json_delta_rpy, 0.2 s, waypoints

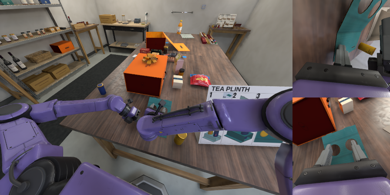R 480 87 83, 88 1 -47, -4 -99 -10, 56. L 396 144 15, 8 -75 -66, 5 -66 75, 0. Base. Camera 125 28 524, 66 25 -71, 35 -94 0

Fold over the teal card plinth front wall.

{"right": {"position": {"x": 32.6, "y": 1.4, "z": 20.0}, "rotation": {"roll": 11.7, "pitch": 13.1, "yaw": -15.8}, "grip": 0.17}, "left": {"position": {"x": -0.4, "y": 0.2, "z": -6.6}, "rotation": {"roll": 0.6, "pitch": 0.6, "yaw": 0.0}}}
